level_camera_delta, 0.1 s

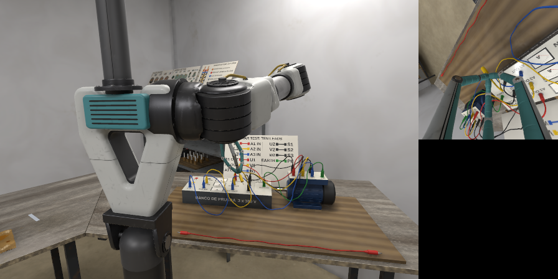R 113 354 1008, 30 93 -22, -1 24 97, 0, tips 0 -3 200, 4 3 200, -5 3 201. Base. Camera 1461, -1 21 98, 100 3 0

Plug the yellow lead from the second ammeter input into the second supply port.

R451486531520516501561t500532484i460476475m540477475 B500500500
